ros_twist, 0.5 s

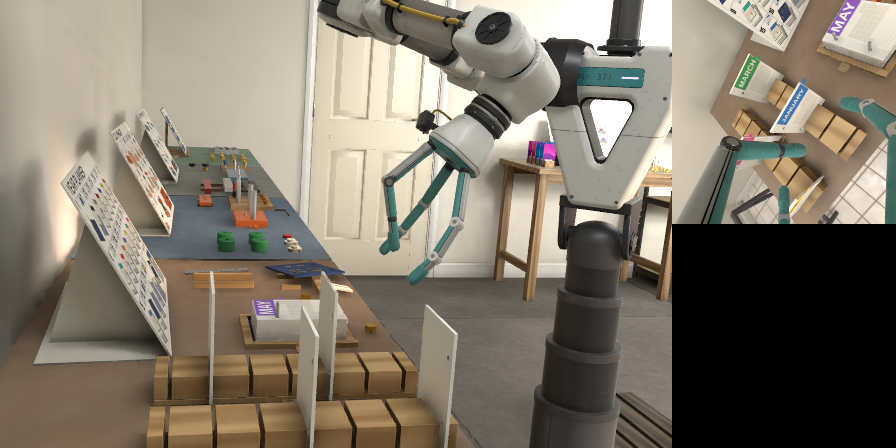R 592 -142 1016, 44 -45 -78, -56 54 -63, 113, tips 0 23 184, 72 42 199, -72 41 200. Base. Camera 1400 330 1222, -82 -54 -19, -56 82 6

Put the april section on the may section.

twist: {linear: {x: 0.088, y: 0.211, z: 0.001}, angular: {x: -0.47, y: -0.48, z: 0.01}}
gripper: {position: 0.113}
thumb: {thumb_x: 0.000, thumb_y: 0.000, thumb_z: 0.000}
index: {index_x: 0.000, index_y: 0.000, index_z: 0.000}
middle: {middle_x: 0.000, middle_y: 0.000, middle_z: 0.000}
cmd_vel: {linear: {x: 0.000, y: 0.000}, angular: {z: 0.000}}
